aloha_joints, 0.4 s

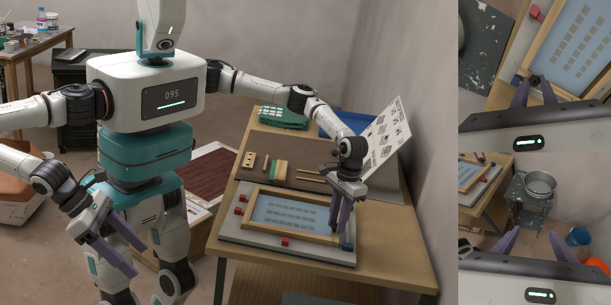R joints 88 98 -93 120 -74 43 -26, 450 -338 992, 54 45 -71, 64 -77 0, 80. L joints 84 35 -89 62 -93 85 -82, 589 283 892, 0 0 -100, -94 33 0, 29. Torso joints 377. Base. Camera 1178 -876 1719, -60 67 -45, 71 70 9
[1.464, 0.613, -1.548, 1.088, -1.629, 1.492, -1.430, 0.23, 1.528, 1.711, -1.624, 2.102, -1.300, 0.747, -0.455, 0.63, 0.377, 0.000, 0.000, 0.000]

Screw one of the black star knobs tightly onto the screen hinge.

[1.465, 0.612, -1.558, 1.090, -1.629, 1.492, -2.260, 0.01, 1.528, 1.711, -1.624, 2.101, -1.300, 0.748, -0.455, 0.63, 0.377, 0.000, 0.000, 0.000]
